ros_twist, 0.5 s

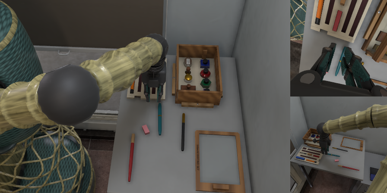R 600 -21 78, 0 0 -100, 100 -2 0, 26. Camera 592 -820 1074, -2 62 -78, 100 1 -1

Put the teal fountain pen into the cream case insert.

twist: {linear: {x: 0.044, y: -0.110, z: -0.021}, angular: {x: 0.01, y: 0.00, z: 0.02}}
gripper: {position: 0.026}
